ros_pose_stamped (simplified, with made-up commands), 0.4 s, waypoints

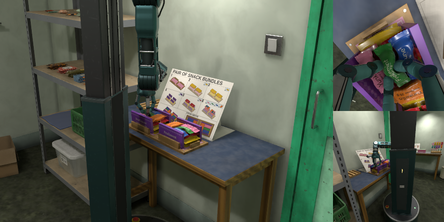R -45 285 88, 0 0 -100, 100 2 0, 22, tips 0 -19 152, 16 9 151, -17 10 152. Base. Camera 614 -1329 730, -30 89 -34, 95 32 1
pose: {position: {x: -0.0446, y: 0.2845, z: 0.0881}, orientation: {x: 0.701, y: 0.713, z: 0.000, w: 0.002}}
gripper: {position: 0.0215}
thumb: {thumb_x: 0.0000, thumb_y: -0.0189, thumb_z: 0.1519}
index: {index_x: 0.0163, index_y: 0.0094, index_z: 0.1514}
middle: {middle_x: -0.0169, middle_y: 0.0098, middle_z: 0.1521}
base: {forward: 0.0000, left: 0.0000, turn_left: 0.000}

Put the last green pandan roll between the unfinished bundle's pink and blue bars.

pose: {position: {x: -0.0452, y: 0.2828, z: 0.0892}, orientation: {x: 0.701, y: 0.713, z: 0.000, w: 0.001}}
gripper: {position: 0.0347}
thumb: {thumb_x: 0.0000, thumb_y: -0.0270, thumb_z: 0.1523}
index: {index_x: 0.0234, index_y: 0.0135, index_z: 0.1524}
middle: {middle_x: -0.0235, middle_y: 0.0138, middle_z: 0.1525}
base: {forward: 0.0000, left: -0.0001, turn_left: 0.000}
